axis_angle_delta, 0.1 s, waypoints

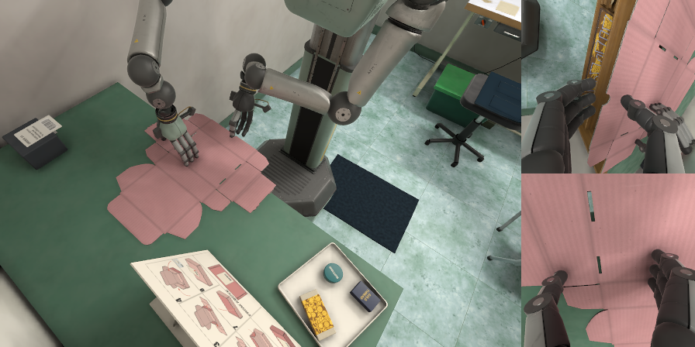R 547 -194 798, 0 1 -100, 0 100 1, 120, tips 0 -70 144, 23 68 147, 0 68 146, -23 68 146. L 358 -94 798, 53 12 -84, 81 21 55, 36, tips 0 28 145, 23 -26 147, 0 -26 147, -23 -26 147. Base. Camera 867 364 1577, -46 -30 -84, -63 78 7

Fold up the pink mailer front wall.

right position: -0.2 0.0 -0.8; rotation: -0.84 0.53 0.09 0.4; gripper: 12.0; thumb: 0.0 -0.1 0.0; index: 0.0 0.0 0.0; middle: 0.0 0.0 0.1; ring: 0.0 0.0 0.1
left position: 1.7 -0.4 -0.9; rotation: -0.10 0.79 -0.61 0.4; gripper: 3.6; thumb: 0.0 0.0 0.0; index: 0.0 0.0 0.0; middle: 0.0 0.0 0.0; ring: 0.0 0.0 0.0
base: 0.1 0.0 0.0
